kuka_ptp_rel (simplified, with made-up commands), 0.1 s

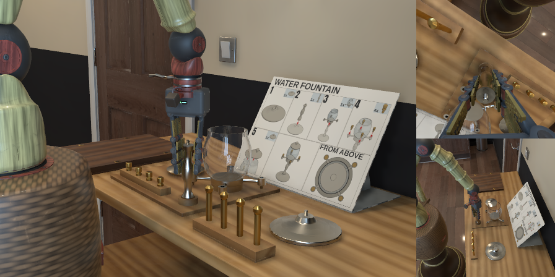R joints -28 8 35 111 1 26 -29, 415 211 103, 0 1 -100, -83 55 0, 29. Torso joints 266. Camera 158 -968 446, 24 94 -23, 97 -25 0

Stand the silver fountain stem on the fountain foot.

PTP_REL {A1 0.04, A2 -1.20, A3 -0.67, A4 0.59, A5 -0.03, A6 1.27, A7 0.00}
GRIP(21.1)
